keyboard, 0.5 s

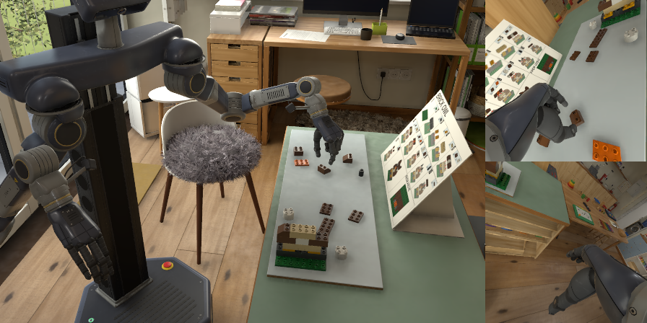R -333 706 763, 0 100 0, 76 0 -64, 96, tips 15 -12 123, 21 106 124, 4 106 125, -13 107 122, -28 104 102. L 267 777 1319, 0 100 0, -58 0 81, 26, tips 15 -18 124, 15 -75 126, 6 -44 74, -10 -40 66, -22 -39 59. Base. Camera 1601, 0 51 86, 100 0 0

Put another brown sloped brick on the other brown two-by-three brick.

L> d1 f3 w4 x1
